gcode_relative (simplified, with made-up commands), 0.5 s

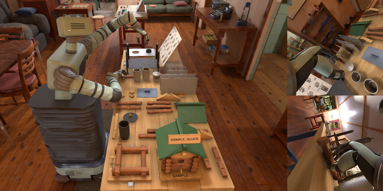R 383 293 21, 54 43 -72, -1 86 51, 20, tips 12 23 104, 18 57 106, 4 55 105. L 531 231 330, 0 0 -100, -96 26 0, 33, tips 13 -17 105, 18 -62 105, 4 -62 105. Base. Camera 515 -1144 836, 1 82 -58, 100 -2 0

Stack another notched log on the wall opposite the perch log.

T1 G91 G1 X4.6 Y2.2 Z19.6 A-5.7 B4.8 C1.9 S32.4
T1 M100 (thumb) -0.1 -6.3 0.6
T1 M100 (index) 0.1 4.2 0.2
T1 M100 (middle) 0.0 6.0 0.0
T2 G91 G1 X0.0 Y0.0 Z0.0 A0.0 B0.0 C0.0 S33.5
